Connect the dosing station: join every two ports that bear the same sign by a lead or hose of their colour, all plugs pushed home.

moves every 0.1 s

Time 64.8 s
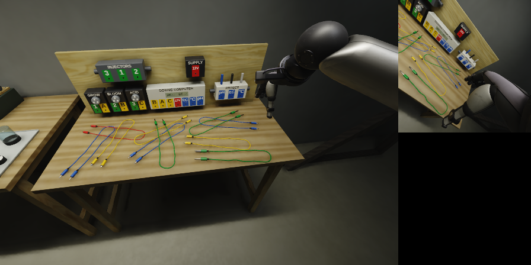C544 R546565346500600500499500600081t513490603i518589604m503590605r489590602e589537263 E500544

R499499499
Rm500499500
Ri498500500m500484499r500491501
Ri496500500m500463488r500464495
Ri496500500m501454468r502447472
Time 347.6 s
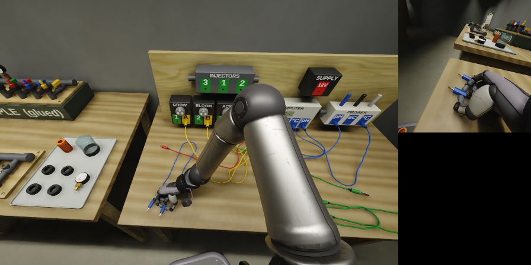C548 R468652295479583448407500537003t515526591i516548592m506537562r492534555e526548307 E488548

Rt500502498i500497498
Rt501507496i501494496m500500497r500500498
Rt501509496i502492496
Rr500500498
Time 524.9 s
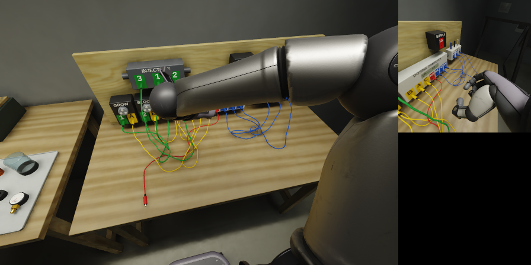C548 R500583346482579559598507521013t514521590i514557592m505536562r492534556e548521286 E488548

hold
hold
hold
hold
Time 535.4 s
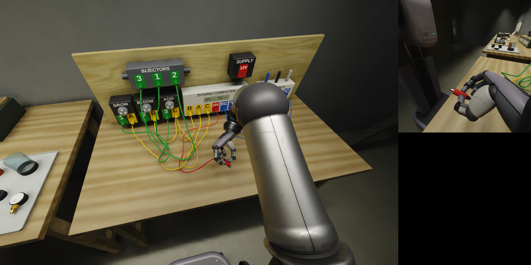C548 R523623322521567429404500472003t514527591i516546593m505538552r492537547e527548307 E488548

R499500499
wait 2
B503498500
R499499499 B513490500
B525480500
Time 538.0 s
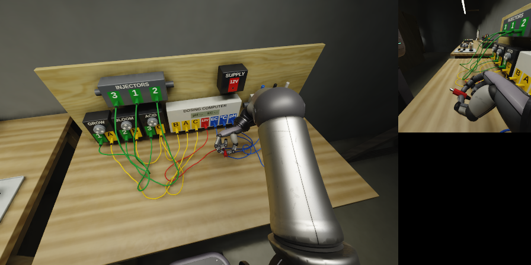C548 R522621333483561423402492515003t514527591i516546593m505538552r492537547e538552309 E488548

R501495523497534508500e529497497
R501494521498534508500
R501494519498534508500
R501494517499533508500
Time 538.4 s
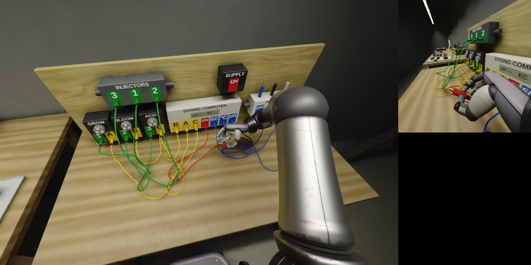C548 R521619341449555434416485552003t514527591i516546593m505538552r492537547e547550308 E488548

R501495516500533508500
R501495514501533507500
R501495512501533507500
R502494510501534507500
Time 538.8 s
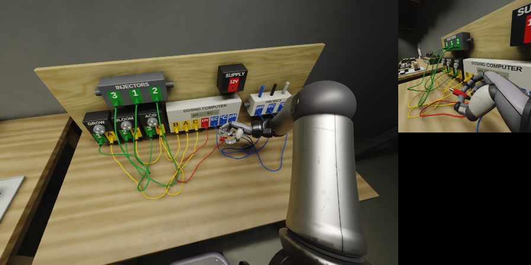C548 R521618346426550456440479577003t514527591i516546593m505538552r492537547e553545304 E488548

R501494509502534506500
R501493508503534506500e520484483
R501493507503533505500e519486484
R501493505503533505500
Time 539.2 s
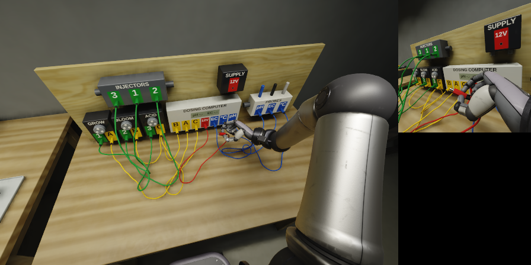C548 R521615352410544495481473594003t515527591i516546593m505538552r492537547e559539299 E488548

R501493504503533504500
R501493502503534503500
R501493501503534503500
R501492500503534502500
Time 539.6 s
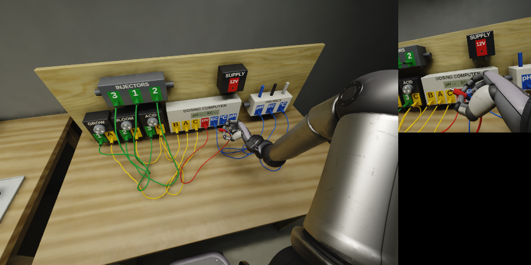C548 R522613354413539531520469593003t515527591i516546593m505538552r492537547e563536295 E488548

R502491500503534502500
R502491499502534501500
R503490497501535500500
R504490496500535500500
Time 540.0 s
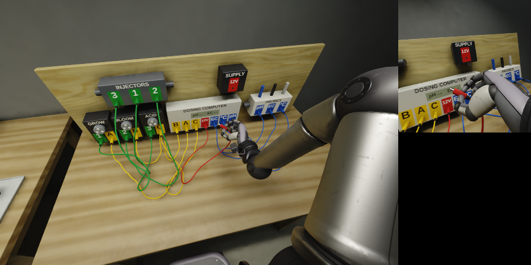C548 R523610355432536563555468577003t515527591i516546593m505538552r492537547e562535295 E488548

R505488495499535500500
R506487494497534500500t501513494i503486490
R507485492496534501500
R509483491494534502500
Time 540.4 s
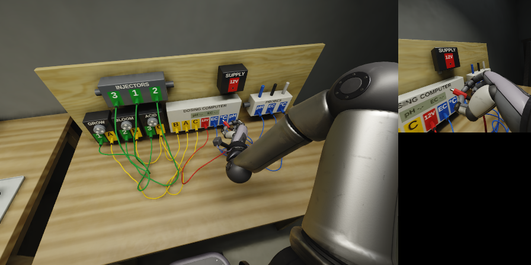C548 R526606354462538584580469551003t514527591i515546593m505538552r492537547e558534296 E488548

R511480490491533503500i503487491
R514476490487531505500
R517472490483528507500t501512494
R522468490479523510500
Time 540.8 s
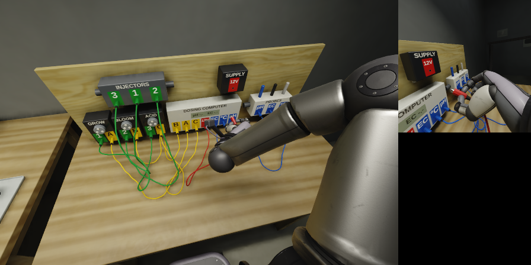C548 R532598351491549587595478522003t514527591i515546593m505538552r492537547e559530292 E488548

R524466492475516513500
R524467499472508515500
R520471508471502515500e547509469
R511483524474498511500e528516494
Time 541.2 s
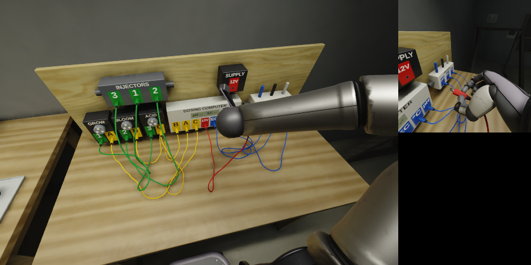C548 R540588350493572569599498511003t514527591i515546593m505538552r492537547e574527279 E488548

R502495538479497507500e504515515
R495506545484498502500t501513494i503486490
R492509543489499500500t502515492i504485488
R493507529494499499500t502518490i504483486
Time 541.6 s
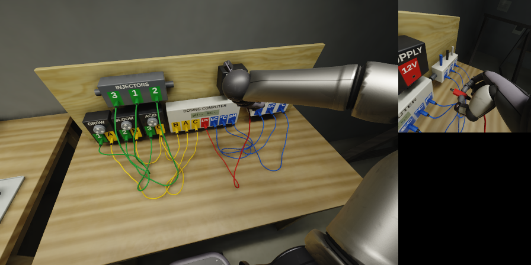C548 R540589363488585552599507513003t514527591i516546592m505538552r492537547e572531285 E488548

Rt502520489i504481485
Rt503522487i505479482
Rt502518490i504482486
Rt501513494i503486490r500500499
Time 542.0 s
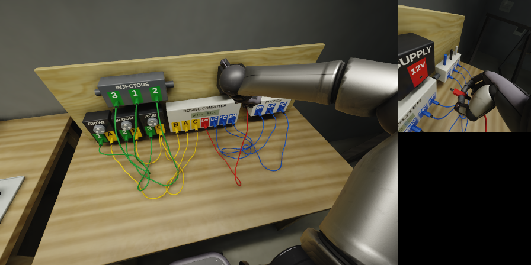C548 R539590366488586550599507513002t514527591i516546593m505538552r492537547e570532288 E488548

Rt501512495i503487491
R498500506
R496501517500499500500r500500501
R493502527
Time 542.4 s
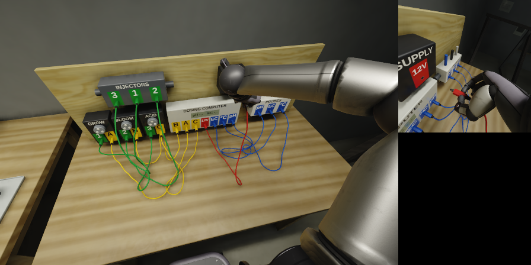C548 R539590368487586550599507514003t514527591i515546593m505538552r492537546e568532289 E488548

R492503532500498500500
R492503531t501513493i503486490
R493502528t502515492i504484488
R494501520t502518490i504483486
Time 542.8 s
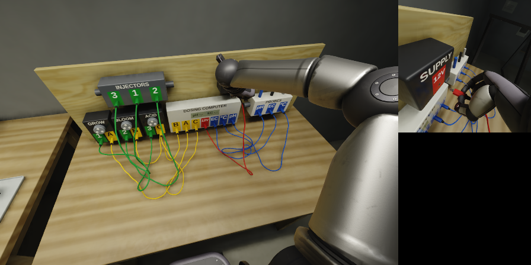C548 R536591379487586549599507515003t514527591i516546593m505538552r491537547e562535295 E488548

R496500511t502515492i504484488
Rt501512494i503487491
hold
hold
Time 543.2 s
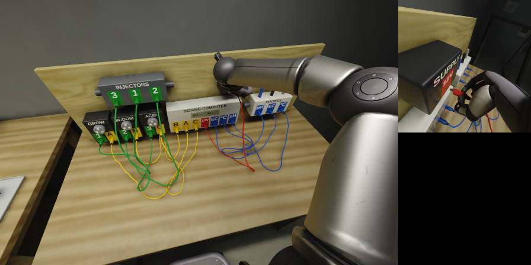C548 R535592382486586550599507515003t514527591i515546593m505538552r491537547e560536296 E488548

hold
hold
hold
R500498499
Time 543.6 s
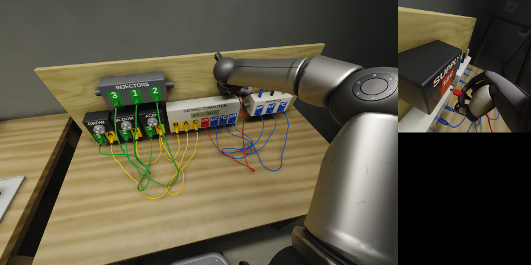C548 R536591382486586550599507515003t514527591i515546593m505538552r491537547e560536296 E488548

hold
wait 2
R498499501501500501500
R498499503
R498499505
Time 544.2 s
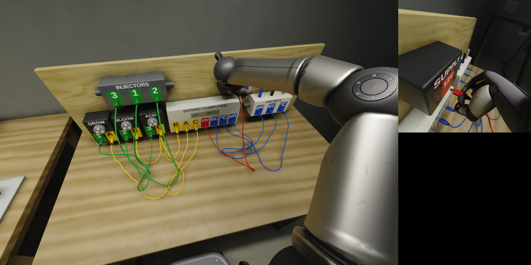C548 R535591383486585550599507515003t514527591i515546593m505538552r491537547e560536296 E488548

R498499505
R497500505
R496500505
R495499506
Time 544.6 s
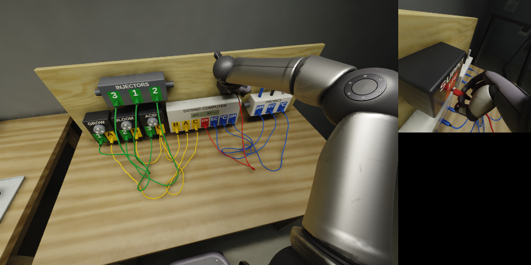C548 R535592385486585550599508515003t513527591i515546593m505538552r491537547e559537298 E488548

R494499506
R492500507t502514493i504485489
R492500508501500500500t502516492i504483487
R492499510t503518490i505481485
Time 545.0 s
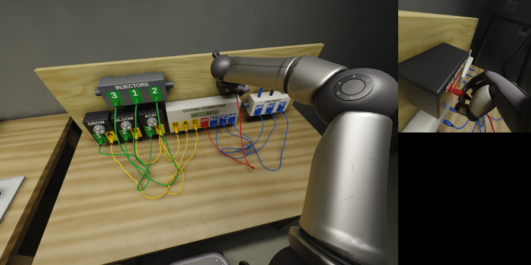C548 R533592387486585551599507515002t513528590i515546593m505538552r491537547e556538300 E488548

R493498510t503520489i505479483
R495499508t504522487i506478481
R495500507t505522487i506477479
R495501507
